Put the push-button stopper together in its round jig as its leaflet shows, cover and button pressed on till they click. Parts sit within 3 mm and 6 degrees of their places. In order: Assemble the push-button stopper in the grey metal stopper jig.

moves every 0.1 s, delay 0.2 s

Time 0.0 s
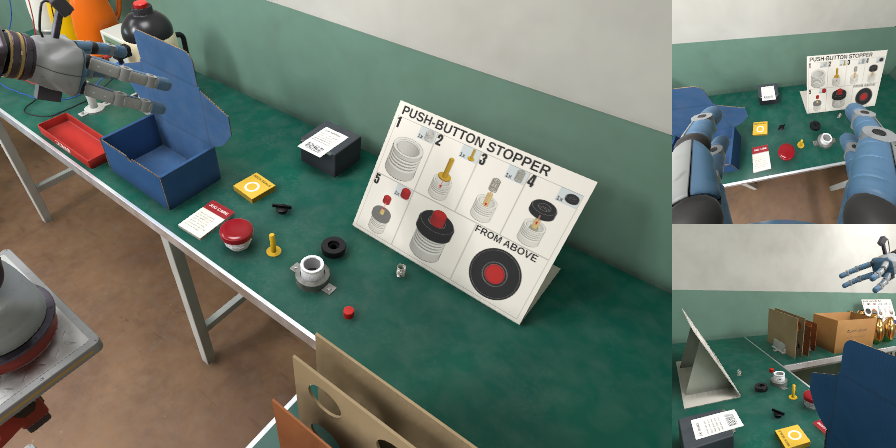C544 R423591428566549557566499425126t518426647i518574647m482574647r482426647e305550339

hold
B495500500
B482500500
B468500500
B462500500
B468500500
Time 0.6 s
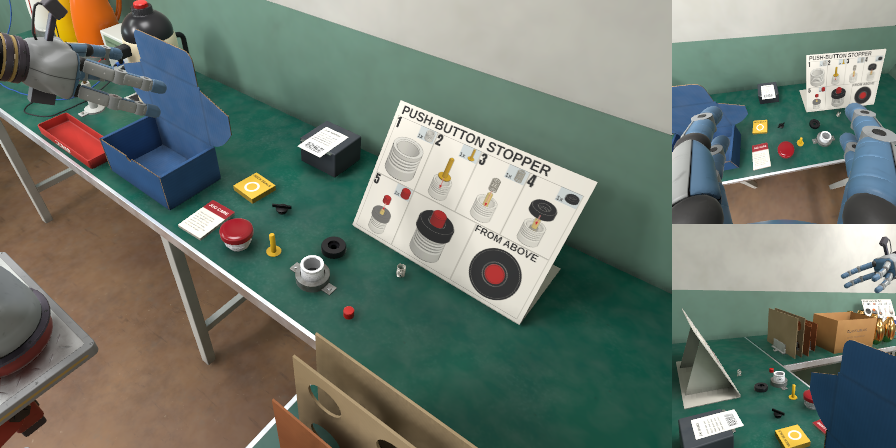C544 R421592425566549557566499425126t518426647i518574647m482574647r482426647e303550337

B483500500
hold
hold
hold
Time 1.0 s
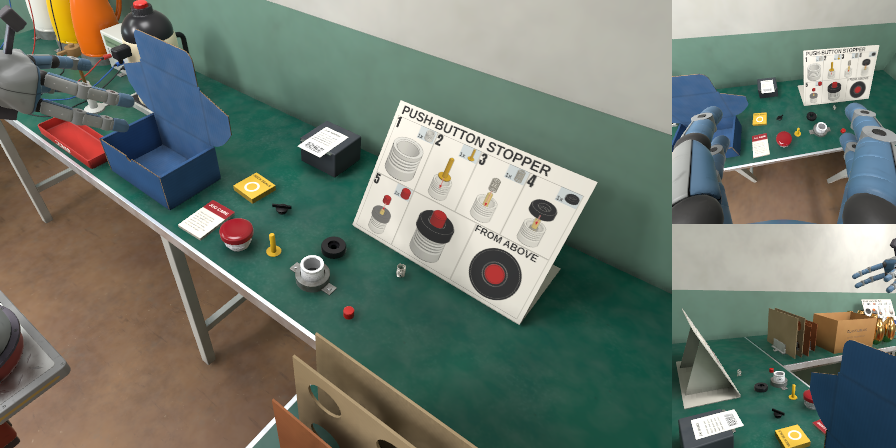C544 R413591416566549557566499425126t518426647i518574647m482574647r482426647e295550327

hold
hold
R507503503500501501500t500501500i500499500m500499500r500501500
R515507506499502501500t500505500i500495500m500495500r500505500
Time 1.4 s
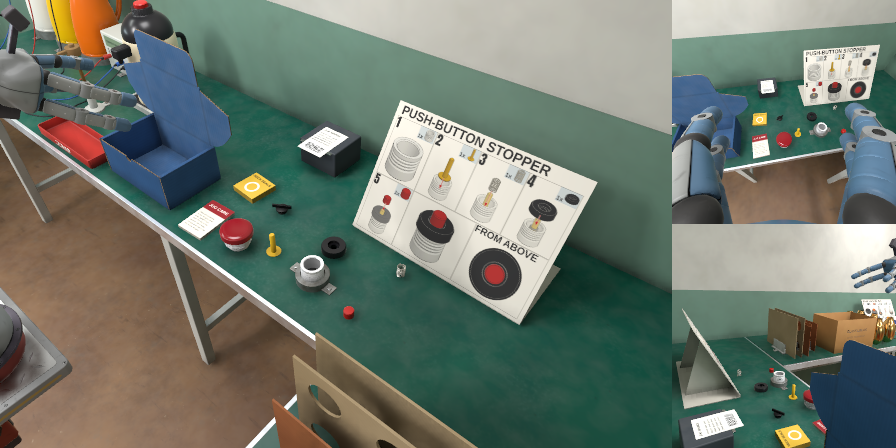C544 R414591417566549557566499425126t518426647i518574647m482574647r482426647e295550328

R524513510499503502500t500508500i500492500m500492500r500508500
R529517512499504502500t500510500i500490500m500490500r500510500
R536523515498504503500t500510500i500490500m500490500r500510500
R538526516498504503500t500508500i500490500m500490500r500510500
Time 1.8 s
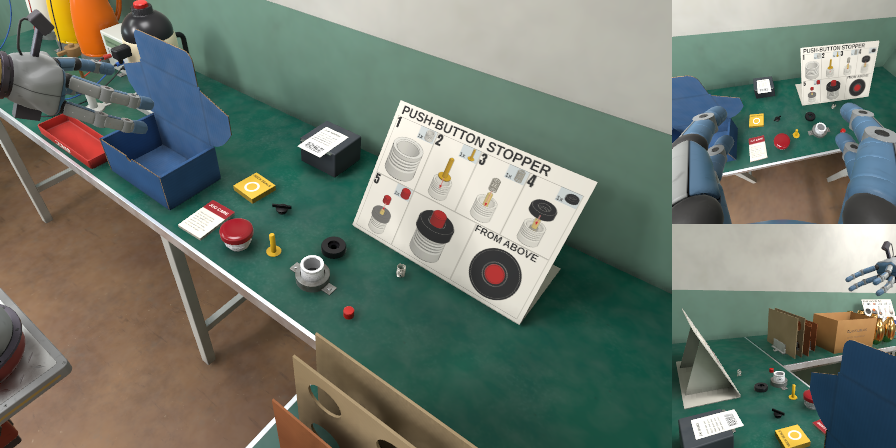C544 R421595420567551555564500423118t518433647i518567647m482567647r482433647e301545332

R539531516498505503500t500506500i500489500m500489500r500511500
R536533516498505502500t500505500i500489500m500489500r500511500
R535535516498504502500t500506500i500489500m500489500r500511500
R533537515498504502500t500507500i500489500m500489500r500511500
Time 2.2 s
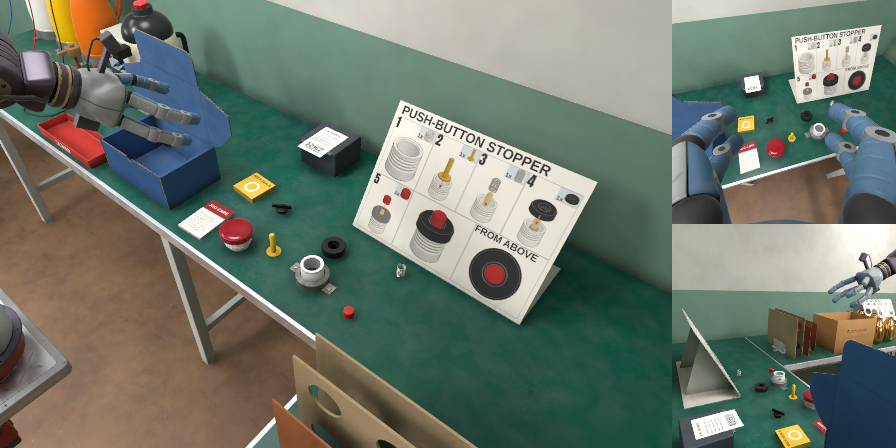C544 R437607426567556549559500419095t518443647i518554647m482554647r482446647e320535345

R530540513499504503500t500508500i500489500m500489500r500511500
R528541513499503502500t500508500i500489500m500489500r500511500
R526542512499503502500t500508500i500489500m500489500r500511500
R524544511498503502500t500508500i500488500m500488500r500512500
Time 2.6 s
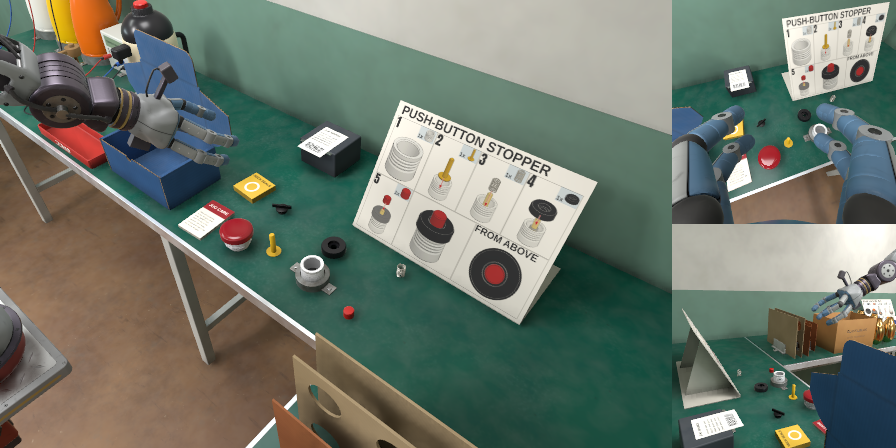C544 R450623432568559543554500416073t518452647i518541647m482541647r482459647e342530360

R521546510498502502500t500508500i500488500m500488500r500512500
R520547509499502502500t500509500i500494500m500494500r500506500
R517548508499502502500t500510500i500495500m500495500r500505500
R514548507499502502500t500511500
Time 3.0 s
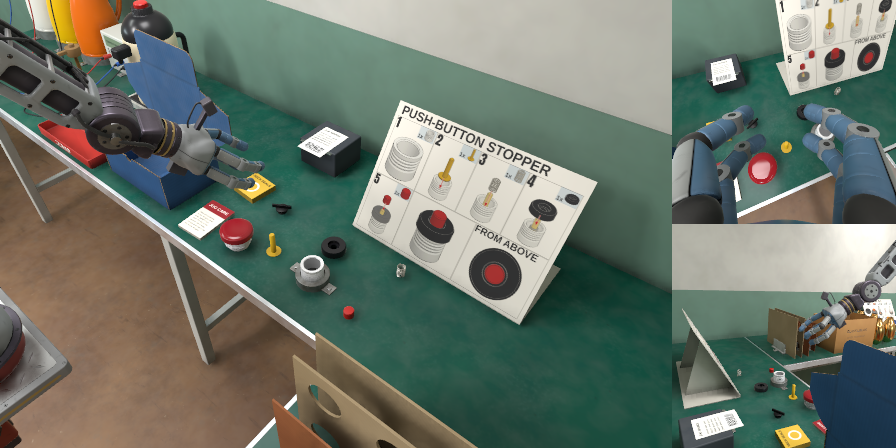C544 R459641437567562540551499414050t518462647i518528647m482528647r482472647e363531374

R511546506499501502500t500504499i500493498m500493498r500507498
R509541505499501502500t500513496i500479493m500479493r500521493
R507535504t500503500i500501500m500501500r500499500
R504529503500501501500
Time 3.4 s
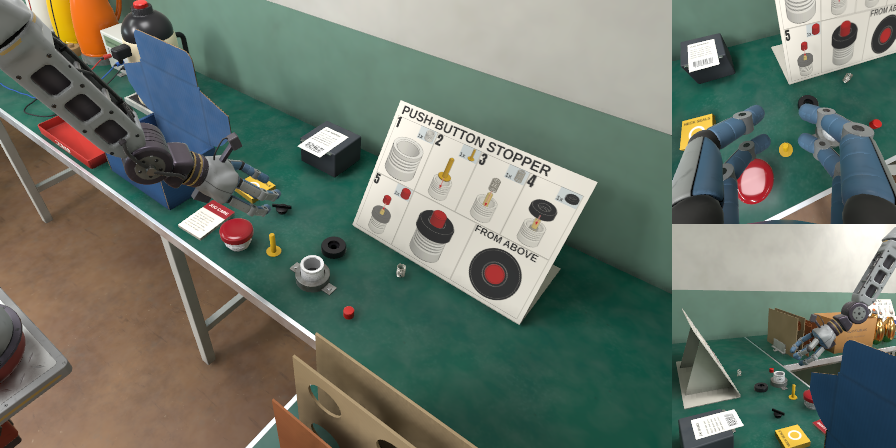C544 R465660439566565537549500413034t518472647i518522646m482522646r482478646e382538387

R502521501i500511503m500511503r500489503
R501514500
R501508500499500501500
hold
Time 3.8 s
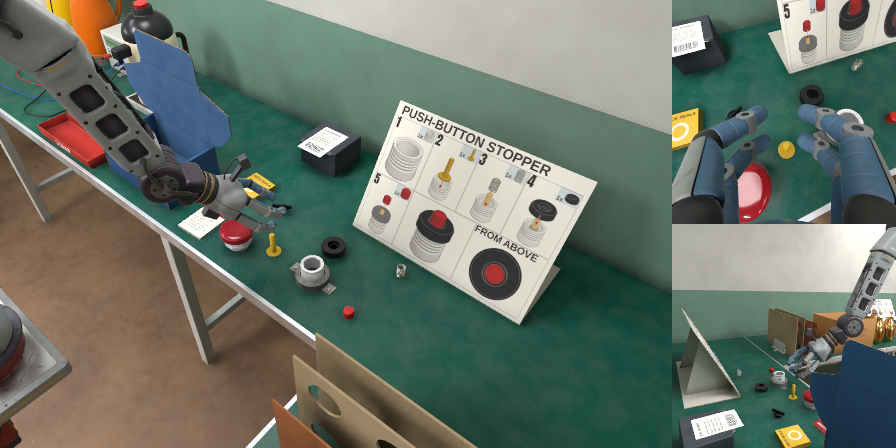C544 R467671440566566536548500412032t518475647i518523646m482523646r482477646e392544395

R500500500500500500500
hold
hold
R500503500t500501500
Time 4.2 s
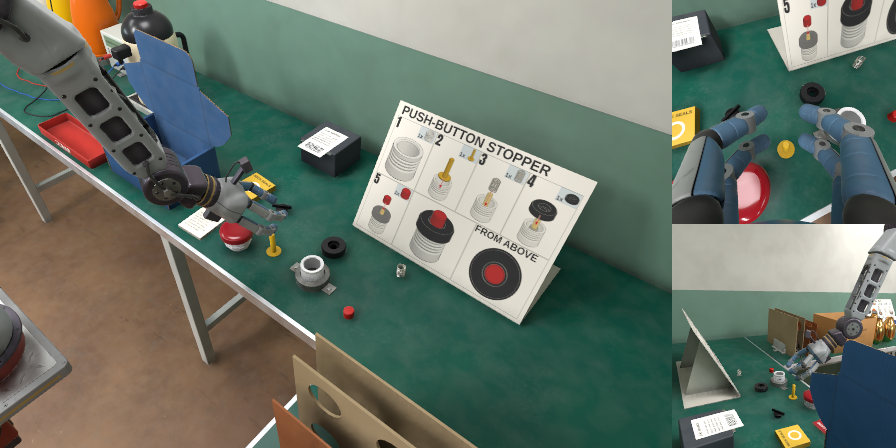C544 R467673440565567536548500412033t518475647i518524646m482524646r482476646e394545396

R501507500
R502512500t500501500i500499500m500499500r500501500
R502514500t500501500
R501516500t500504499i500495499m500495499r500505499
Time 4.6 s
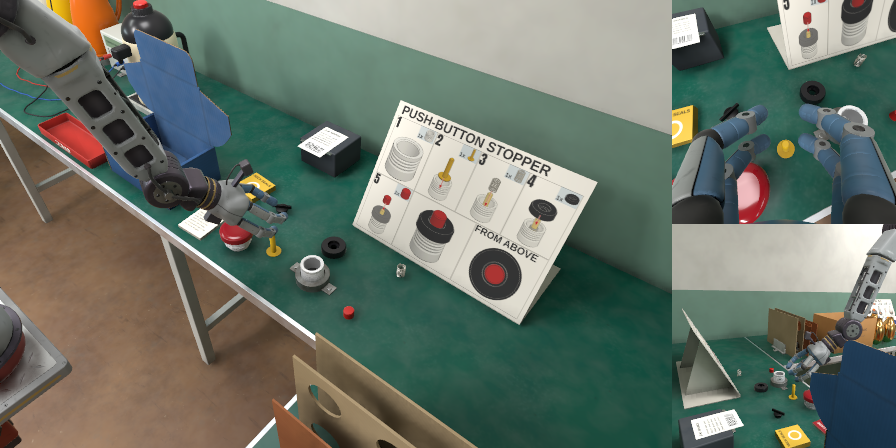C544 R467675440565567536548500412032t518476647i518524646m482524646r482476646e395546396

R501515500t500501500i500499500m500499500r500501500
R500514500t500504499i500496499m500496499r500504499
R500512500t500499500i500501500m500501500r500499500
R500509500t500500501
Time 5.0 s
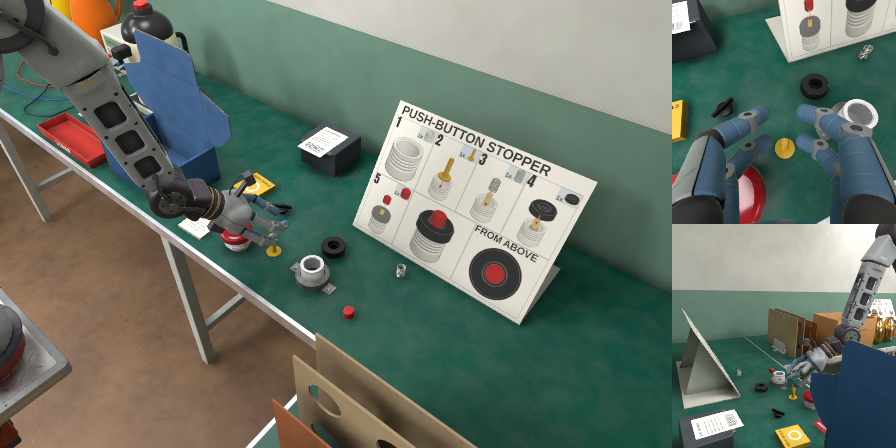C544 R468681440565567536548500412027t518478646i518521646m482521646r482479646e400550399

R500506500t500499501i500501501m500501501r500499501
hold
hold
R500500500
